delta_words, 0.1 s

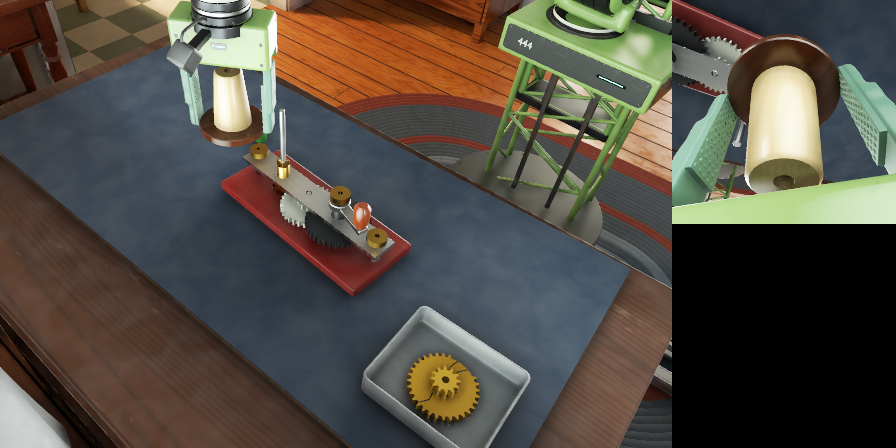R -111 423 577, 0 100 -1, -99 0 12, 82. Camera 606, 4 73 69, 100 -5 0

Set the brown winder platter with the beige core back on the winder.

R right 33 up 22 away 19 tipaway 1 ccw 9 close 10
